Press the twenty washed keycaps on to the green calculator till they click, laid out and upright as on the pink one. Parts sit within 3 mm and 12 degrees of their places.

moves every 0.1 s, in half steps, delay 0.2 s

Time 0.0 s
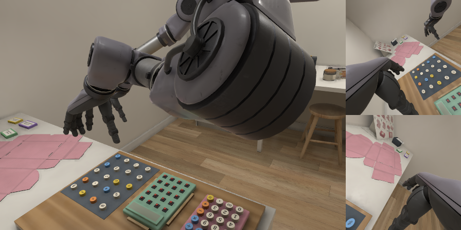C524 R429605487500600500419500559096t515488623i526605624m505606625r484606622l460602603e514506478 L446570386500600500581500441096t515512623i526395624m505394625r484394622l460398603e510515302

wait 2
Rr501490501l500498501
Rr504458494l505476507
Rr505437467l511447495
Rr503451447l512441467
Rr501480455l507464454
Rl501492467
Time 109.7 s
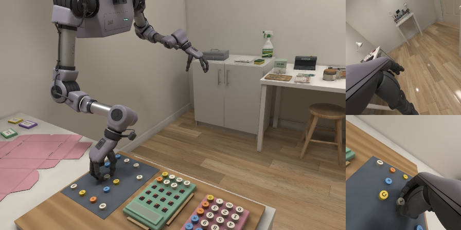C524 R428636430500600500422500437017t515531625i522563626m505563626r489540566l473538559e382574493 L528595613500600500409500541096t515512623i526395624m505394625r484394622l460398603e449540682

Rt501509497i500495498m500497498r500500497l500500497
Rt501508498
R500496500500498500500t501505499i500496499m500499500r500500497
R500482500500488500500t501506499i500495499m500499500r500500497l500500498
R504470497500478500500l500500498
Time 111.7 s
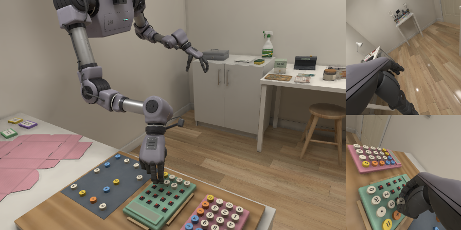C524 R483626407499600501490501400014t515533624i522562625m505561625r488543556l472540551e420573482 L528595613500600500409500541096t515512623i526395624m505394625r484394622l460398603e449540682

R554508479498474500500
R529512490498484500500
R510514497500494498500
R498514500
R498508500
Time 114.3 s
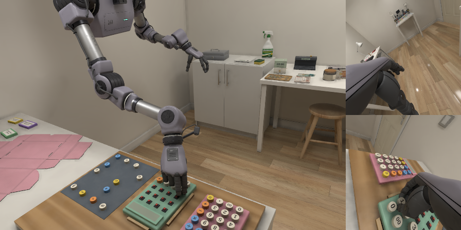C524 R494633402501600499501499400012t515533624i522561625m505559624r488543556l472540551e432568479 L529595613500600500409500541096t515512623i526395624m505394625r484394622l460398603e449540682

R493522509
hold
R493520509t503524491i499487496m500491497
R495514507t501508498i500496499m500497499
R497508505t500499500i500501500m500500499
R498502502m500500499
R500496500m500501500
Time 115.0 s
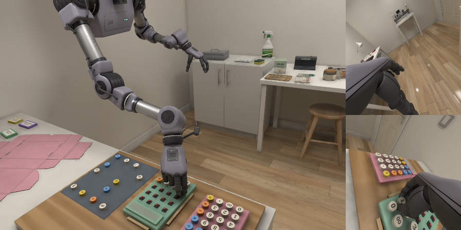C524 R494633402500600500501500400014t515533624i522563626m505560624r488543556l472540551e432568479 L529595613500600500409500541096t515512623i526395624m505394625r484394622l460398603e449540682

R500478498t500499500i500501500
R498462498t500498500i500502500m500502500
R478466499500508500500t500494500i501505500m500506501r500499503l500499502
R454484500500514500500r500498506l500499504
R429494500500518500500r500497506l500499504
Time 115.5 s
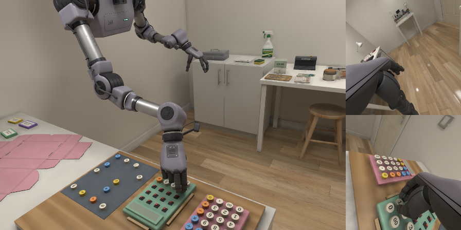C524 R494627402500600500500500400019t515530624i522565626m505563624r488543556l472540551e429569478 L528595613500600500409500541096t515512623i526395624m505394625r484394622l460398603e449540682

R415496500500518500500r500499505l500499505
R409500500500518502500r500500504l500499504
R409502500500518502500m500501500r500500503l500499504
R409504498500518500500r500500502
R407506501500518500500
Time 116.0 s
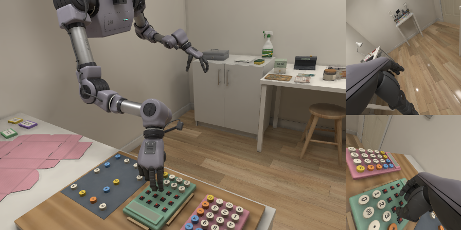C524 R470626402500600500482500402028t514525624i522569626m505568625r489540565l473538558e410573478 L528595613500600500409500541096t515512623i526395624m505394625r484394622l460398603e449540682

R409506500500518500500
R409506500500518500500
R407510499500518502500
R409516500500516502500
R409518500502516500500
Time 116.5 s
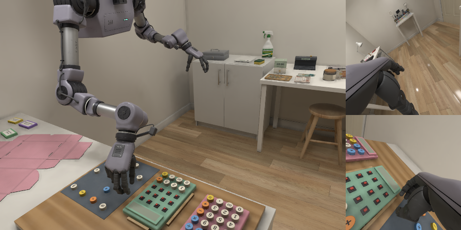C524 R448627402500600500467500405028t514525624i522569626m505568625r489540566l473538560e388571475 L528595613500600500409500541096t515512623i526395624m505394625r484394622l460398603e449539682

R409518500502518500500
R423514498500518500500
R443514500500518500500
R470518500
R490524499
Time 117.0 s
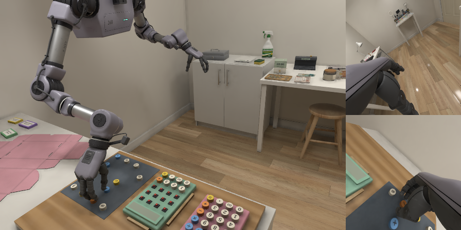C524 R425632403500600500453500412028t514525624i522569626m505568625r489540566l473538560e372564473 L528595613500600500409500541096t515512623i526395624m505394625r484394622l460398603e449540682

R500520500
R502510500
R500504500
hold
hold
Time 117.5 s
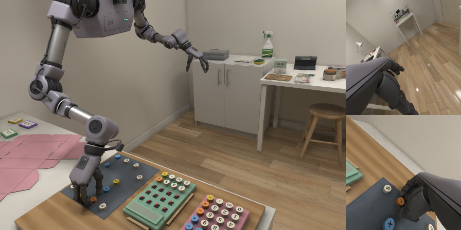C524 R423636402500600500450500413028t514525624i522569626m505568625r489540566l473538560e373565474 L528595613500600500409500541096t515512623i526395624m505394625r484394622l460398603e449540682

hold
R500502500t501501500i500497499m500499500
R500504500498500502500t501504500i499493499m500496500
R500504500i499494500
Rt500504500m500496500
Rt500503500i500496500m500496500
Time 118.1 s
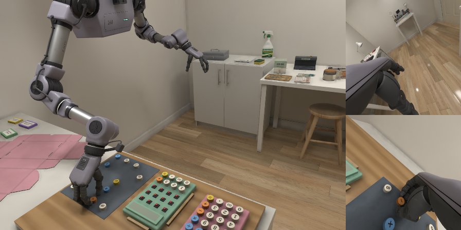C524 R423636403499600500450499413022t515528624i522564625m505566625r489540566l473538560e374566474 L528595613500600500409500541096t515512623i526395624m505394625r484394622l460398603e449540682

Rt500504500m500496500
R500498500t500501500i500499500m500501500
R500496500t500505499i500498499m500500499r500500499l500500499
R500482500500490500500t501509497i500495498m500498498r500500497l500500497
R504470501500478500500t501510497i500494498m500496499
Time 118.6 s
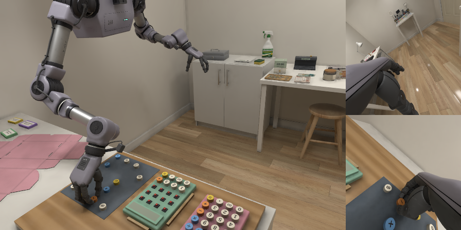C524 R423636403499600500450499413017t515530624i522562626m505562625r489540566l473538560e373566474 L528595613500600500409500541096t515512623i526395624m505394625r484394622l460398603e449540682

R521472503500476500500r500500497l500500498
R543480506500476500500i499493498m500496499r500500497l500500498
R570482509502476498500t502509498i499492498l500500498
R580482511502478498500r500500497l500500498
R586482510500478500500
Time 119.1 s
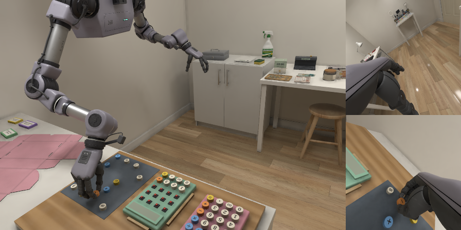C524 R431630404500600500469500405014t515532624i522561625m505561624r489540561l473538555e373565474 L528595613500600500409500541096t515512623i526395624m505394625r484394622l460398603e449540682

R588486512500478500500i499493498r500501497l500501498
R590488512500476500500
R588492512500476500500
R586496512500478500500t501510497r500501499l500501498
R583500513500478498500
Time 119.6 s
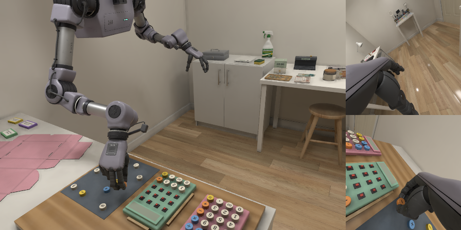C524 R455626407499600500491500400014t515531624i522561626m505560624r488541557l473539553e390572479 L528595613500600500409500541096t515512623i526395624m505394625r484394622l460398603e449540682

R572504510500476498500
R554510509500478500500
R531514504
R510514501500496500500
R500512500
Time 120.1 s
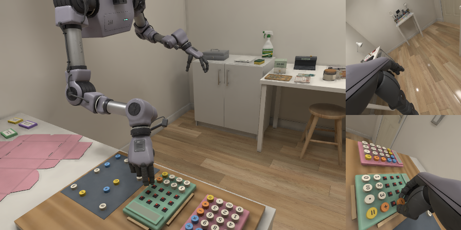C524 R472627409499600500508500400014t515532624i522561626m505560624r488542556l472539551e404575482 L528595613500600500409500541096t515512623i526395624m505394625r484394622l460398603e449540682

R498508500
hold
hold
R500500500
hold
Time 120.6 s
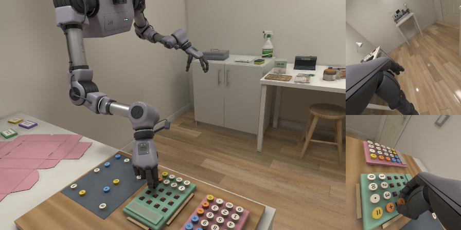C524 R472630409499600500509500400014t515532624i522561626m505560624r488542556l472539551e404575483 L528595613500600500409500541096t515512623i526395624m505394625r484394622l460398603e449540682

hold
R500502500500514498500
R498504500498526498500
R500508500498520500500
R500510500
R498508500
hold
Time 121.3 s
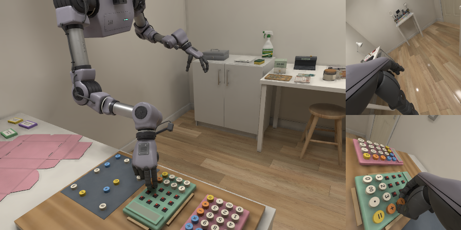C524 R472631409500600499497499400014t515532624i522561626m505560624r488542556l472539551e407575484 L528595613500600500409500541096t515512623i526395624m505394625r484394622l460398603e449540682

hold
hold
R500502500t503518494i499489496m500494497
R500504500t504528489i499484494m500489495
R498508502t505529487i499483493m500488494r500501500
R497514505t505530487i499482493m500488495l500501500
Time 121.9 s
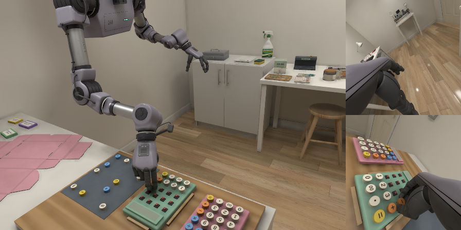C524 R472632409500600499497499400013t515532624i522560625m505559624r488542556l472539551e407575484 L528595613500600500409500541096t515512623i526395624m505394625r484394622l460398603e449540682

R495520509
R493526511
R493526511r500500499
hold
R493522509
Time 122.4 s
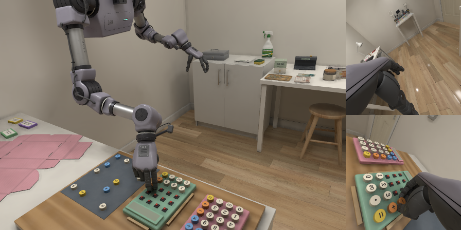C524 R472633409500600498497498400012t515533623i522561625m505559623r488543556l472540551e407575485 L529595613500600500409500541096t515512623i526395624m505394625r484394622l460398603e449540682

hold
Rt502523491i499487495m500491496
R495516507t501508498i500495499m500497499
R496508503t500499500i500501500m500501500
R498504500
R500496500
R500478500t500499500i500501500m500501500
R500462500500498500500t500498500i500502500m500503500
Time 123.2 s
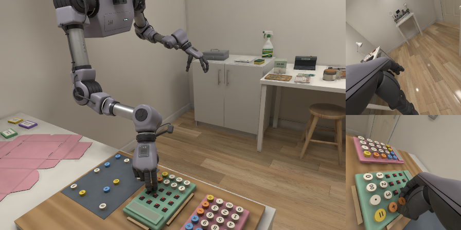C524 R472633409500600499497499400016t515531624i522562625m505561624r488543555l472540551e407575484 L528595613500600500409500541096t515512623i526395624m505394625r484394622l460398603e449540682

R495470505500486500500t500495500i501506500m500506501r500499503l500499502
R488488514502474500500i500505500r500499505l500499504
R480498519500468500500m500504501r500499506l500499504
R481500521500466500500r500499506l500499504
R479502525500466500500t500499501r500499505l500499504
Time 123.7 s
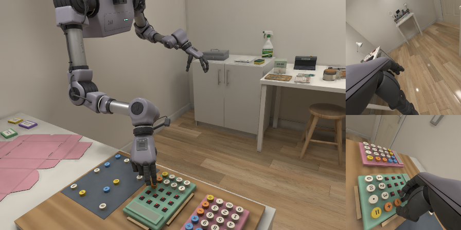C524 R469627412500600499513499401026t515526624i522568625m505567625r488542560l473539555e399575484 L528595613500600500409500541096t515512623i526395624m505394625r484394622l460398603e449540682

R477502523500466500500l500499503
R477502523500466500500r500499502l500499502
R479502523502466500500
R479502525502466500500
R477504523500466500500
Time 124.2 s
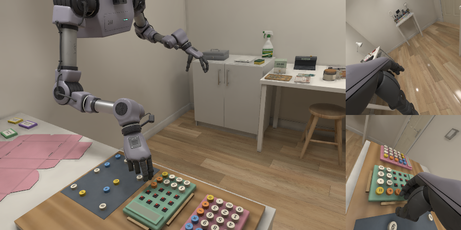C524 R464627418500600499541499409028t515525625i522568625m505568625r489540566l473538559e384573484 L528595613500600500409500541096t515512623i526395624m505394625r484394622l460398603e449540682

R477516523500466500500
R479528523502466498500
R482526519502468498500
R486518514500470500500
R493518507500480500500
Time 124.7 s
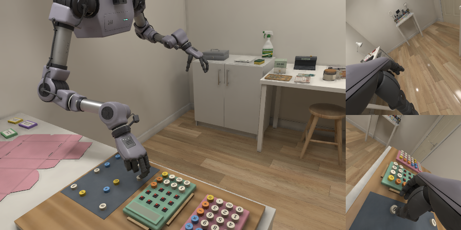C524 R459631424500600500567500426028t515525625i522568625m505568625r489540566l473538559e372569483 L528595613500600500409500541096t515512623i526395624m505394625r484394622l460398603e449540682

R497524505
R500520502
R500510500
hold
hold
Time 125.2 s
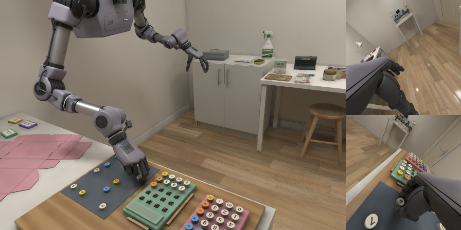C524 R457636426500600500576500435028t515525625i522568625m505568625r489540566l473538559e371569484 L528595613500600500409500541096t515512623i526395624m505394625r484394622l460398603e449540682

hold
R502502500t500503500i500498500m500499501
R502504500500500502500t500506500i499495500m500496501
Rt500506500i499495500m500495500
Rt500506500i499494500m500494500
Rt501503499i500498499m500498499
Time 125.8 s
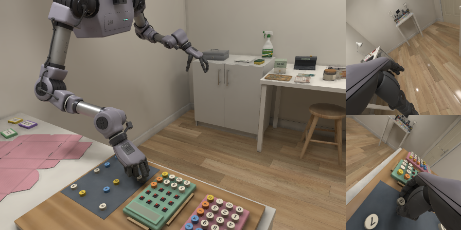C524 R457636426499600500576500435019t515530625i522563626m505564626r489540566l473538559e372569484 L528595613500600500409500541096t515512623i526395624m505394625r484394622l460398603e449540682

Rt501507498i500497499m500497499r500500499l500500499
Rt501511496i500495498m500496498r500500497l500500497
R500496500500502500500t501508498i500496499m500497499
R500482500500512500500i500495499r500500497l500500498
R502468498500522500500r500500497l500500498
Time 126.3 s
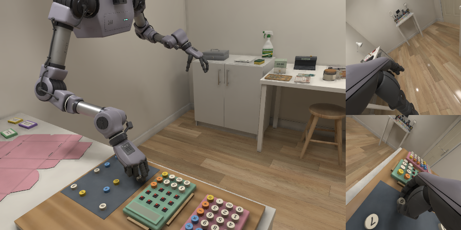C524 R457636426499600500575500434014t515533624i522563625m505562625r489540563l473538557e372569484 L528595613500600500409500541096t515512623i526395624m505394625r484394622l460398603e449540682

R513460488500530500500r500500497l500500498
R523458477500532500500r500500497l500500498
R536470465500536500500
R543490460500536500500r500501498l500501498
R547498457498534500500t500508498m500496499r500501498
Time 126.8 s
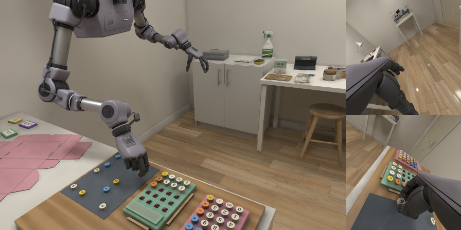C524 R463627420500600500552500414015t515532624i522562625m505561625r489540559l473538554e378571483 L528595613500600500409500541096t515512623i526395624m505394625r484394622l460398603e449540682

R546498455498534500500t500509497i500495498m500496498l500501498
R546496453500534500500t501510497i500494498m500495498r500501499l500501499
R544496456500536500500t501509498i500495499m500496498r500501499l500501499
R537500463498536500500t501510497r500501499l500501499
R529508474498532500500i500494498r500501499
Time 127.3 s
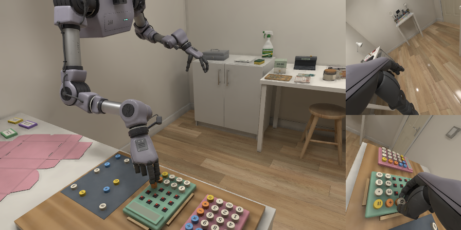C524 R474626409500600501525500403014t514532624i522562625m505561625r488542557l472539551e401574480 L528595613500600500409500541096t515512623i526395624m505394625r484394622l460398603e449540682

R518512485500520500500m500495498
R505514495
R498512498t501506499i500496499m500497499
R498508500
Ri500497499
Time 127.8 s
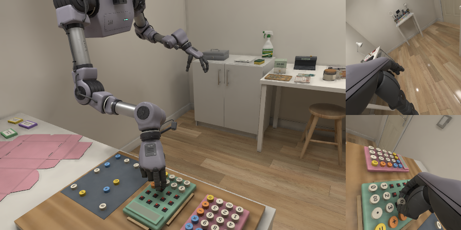C524 R478629405500600500510500400014t514532624i522562625m505561625r488543556l472540551e411573480 L528595613500600500409500541096t515512623i526395624m505394625r484394622l460398603e449540682

R500502500
hold
hold
hold
R500500500498502502500
R500502500498504502500
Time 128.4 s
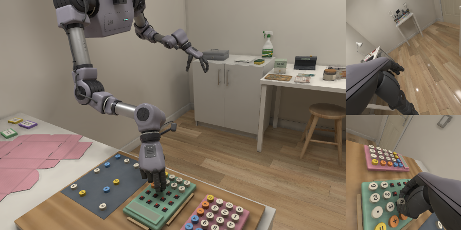C524 R478630405500600500510500400015t514532624i522562625m505561625r488543556l472540551e411573480 L528595613500600500409500541096t515512623i526395624m505394625r484394622l460398603e449540682

R502506502500504500500
R500510500
R500508500
hold
hold
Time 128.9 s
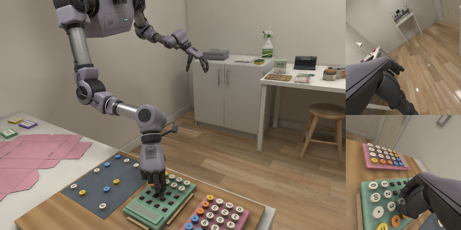C524 R478631405500600500507500400015t515532624i522562625m505561625r488543556l472540551e412573480 L528595613500600500409500541096t515512623i526395624m505394625r484394622l460398603e449540682

hold
R500502500t502513496i499494498m500494497r500500501l500500501
R500504500t503520493i499490497m500491496
R498508502t503521492i499489497m500490496
R497512505t502521492m500490496
R495520507t502522491i499488496m500489495r500500499l500500499
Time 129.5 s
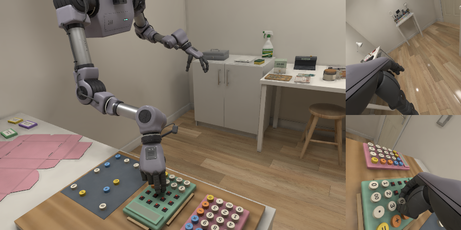C524 R478632405500600499507500400013t515533624i522561625m505560624r488543557l472540552e412573481 L528595613500600500409500541096t515512623i526395624m505394625r484394622l460398603e449540682

R493524509t503525490i499486495m500488495
R491524511t503528488i499485494m500487494
Rt504530487m500486494
Rm500487495
hold
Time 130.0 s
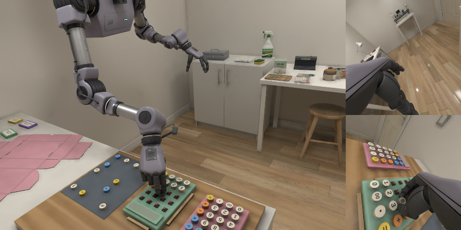C524 R478633405500600499508499400012t515534623i522561625m505560624r488543556l472540551e412574481 L529595613500600500409500541096t515512623i526395624m505394625r484394622l460398603e449540682

hold
R493520509t504528488i499486495
R495514507t502514496i499493498m500494498
R497508505t500499500i500499500m500499500
R498502502i500501500m500501500
R500496500
R500478500t500500499m500501500
R498462502500498500500t500499500i500501500m500501500
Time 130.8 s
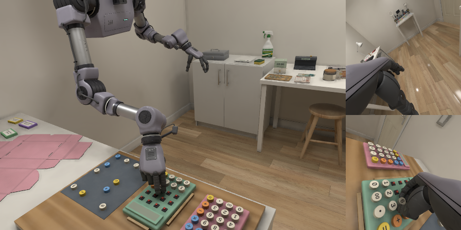C524 R478632405500600500507500400016t515532624i522563625m505562625r488543556l472540551e412574481 L528595613500600500409500541096t515512623i526395624m505394625r484394622l460398603e449540682

R488466516500488500500t500494500i500504500m500504500r500500501l500500501
R473482536500476500500r500499505l500499504
R455494555500470500500m500504500r500497506l501498505
R448498566500470500500t500498501r500498507l501498506
R445502570502470500500i500501500m500501501r500499505
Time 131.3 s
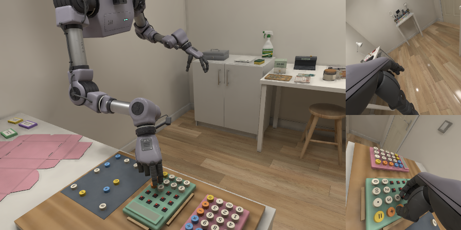C524 R473626412500600499522499402026t515526624i522567625m505567625r488541560l473539554e400575484 L528595613500600500409500541096t515512623i526395624m505394625r484394622l460398603e449540682

R447506570502470500500l500500503
R445508570500470500500r500500502
R445510570500470500500l500500501
R445512572502470500500
R443514572502470500500
